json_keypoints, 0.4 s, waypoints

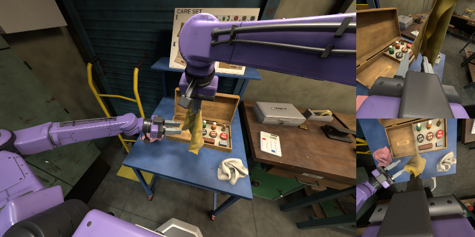R 450 50 1157, 26 0 -97, 2 -100 0, 2. L 479 122 1003, 38 -89 -25, -92 -39 0, 34. Base. Camera 129 23 1412, 69 20 -69, 27 -96 0
{"right": {"points": [418.7, 49.8, 1272.9, 449.6, 61.4, 1157.0, 450.1, 39.1, 1157.0]}, "left": {"points": [433.3, 229.4, 1032.7, 454.0, 111.9, 1003.0, 503.7, 133.1, 1002.9]}, "base": [0.0, 0.0, 0.000]}

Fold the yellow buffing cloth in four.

{"right": {"points": [418.8, 49.8, 1272.9, 449.7, 60.2, 1157.0, 450.1, 40.2, 1157.0]}, "left": {"points": [444.1, 202.9, 1023.8, 467.3, 86.0, 994.8, 514.0, 106.4, 994.8]}, "base": [0.1, 0.0, 0.000]}
